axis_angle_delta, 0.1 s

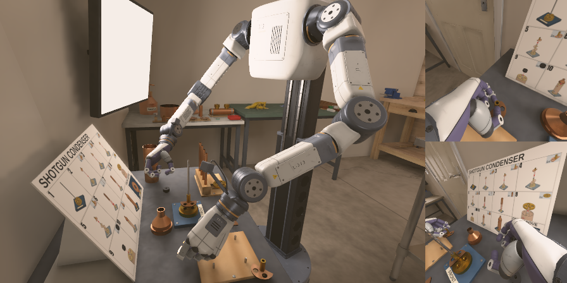R 567 -9 90, -2 77 -64, 100 2 0, 11, tips 17 29 106, 18 65 107, 6 44 74, -10 40 66, -21 39 59. L 619 279 39, 21 -52 -83, -84 -53 12, 1, tips 18 -34 106, 19 -56 108, 7 -44 64, -9 -41 58, -21 -40 52. Base. Camera 815 694 464, -51 -80 -31, -85 53 3

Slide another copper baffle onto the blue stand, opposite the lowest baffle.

right position: 0.0 0.0 0.0; gripper: 1.1; thumb: 0.0 0.0 0.0; index: 0.0 0.0 0.0; middle: -0.1 0.0 0.0; ring: 0.0 0.0 0.0; little: 0.0 -0.1 0.0
left position: -1.0 -1.9 3.4; rotation: -0.32 -0.75 0.58 1.7; gripper: 0.0; thumb: 0.1 -0.3 -0.2; index: 0.1 0.5 -0.3; middle: 0.0 -0.1 -0.1; ring: -0.1 -0.1 -0.1; little: 0.0 0.0 0.0
base: 0.0 0.0 0.0
